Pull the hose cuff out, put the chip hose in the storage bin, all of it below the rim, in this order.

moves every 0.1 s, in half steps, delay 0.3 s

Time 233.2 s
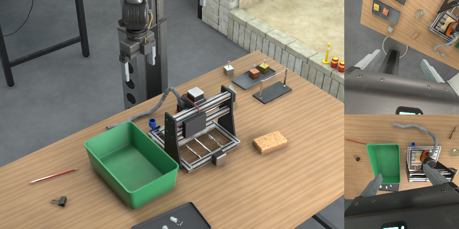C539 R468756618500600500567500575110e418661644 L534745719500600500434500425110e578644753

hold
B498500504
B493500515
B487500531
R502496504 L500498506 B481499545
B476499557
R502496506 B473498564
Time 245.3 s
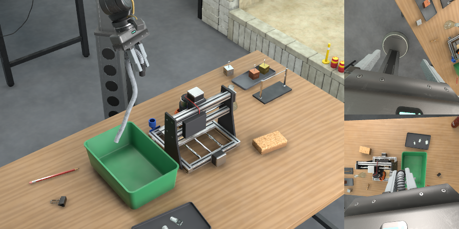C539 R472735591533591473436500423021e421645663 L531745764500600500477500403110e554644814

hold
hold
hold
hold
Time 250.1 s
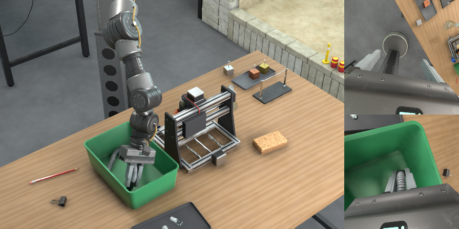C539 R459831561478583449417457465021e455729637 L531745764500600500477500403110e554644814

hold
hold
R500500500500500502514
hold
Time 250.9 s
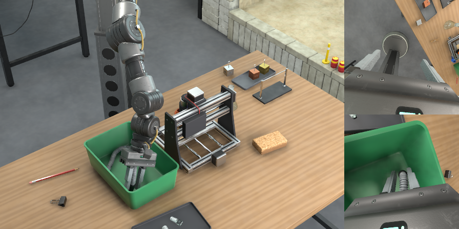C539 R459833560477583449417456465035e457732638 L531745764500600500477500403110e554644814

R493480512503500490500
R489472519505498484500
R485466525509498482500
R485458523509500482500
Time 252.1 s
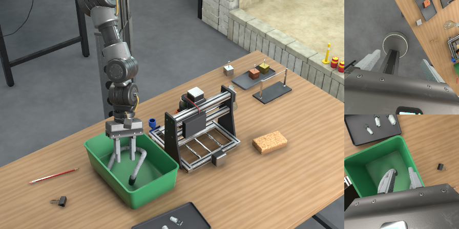C539 R454802569500590457409482462052e436692637 L531745764500600500477500403110e554644814

R453426566497500482516
R455432564497500482500
R461442558497498486506
R470456542498498490500e458460542
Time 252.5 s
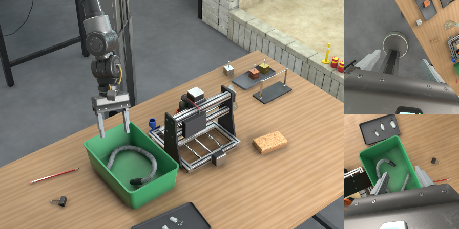C539 R447787580510589455408491462078e427675643 L531745764500600500477500403110e554644814

R481472525500500492500
R491488512
hold
hold
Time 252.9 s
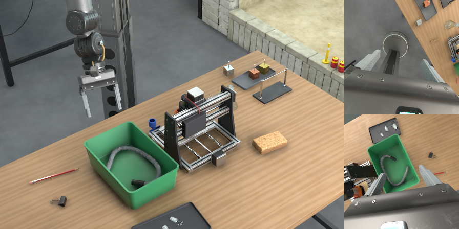C539 R439775591518586453408498462091e417662653 L531745764500600500477500403110e554644814

hold
hold
hold
hold
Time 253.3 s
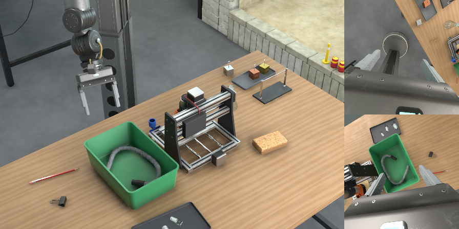C539 R439775592519587454408500462091e415660655 L531745764500600500477500403110e554644814

hold
hold
hold
hold
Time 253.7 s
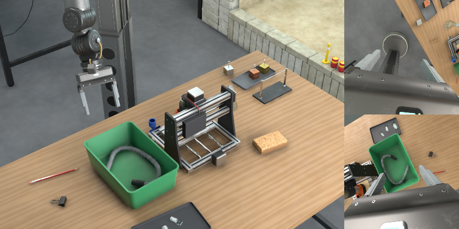C539 R438775592519587454408500462091e415660655 L531745764500600500477500403110e554644814

hold
hold
hold
hold
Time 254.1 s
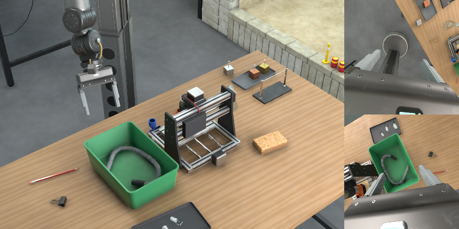C539 R439775592519587454408500462091e415660655 L531745764500600500477500403110e554644814

hold
hold
hold
hold
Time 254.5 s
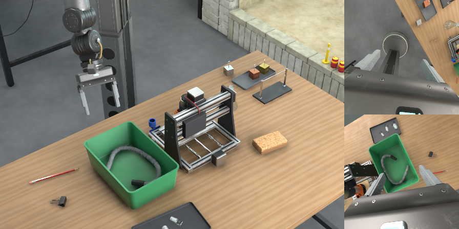C539 R438775592519587454408500462091e415660655 L531745764500600500477500403110e554644814

done
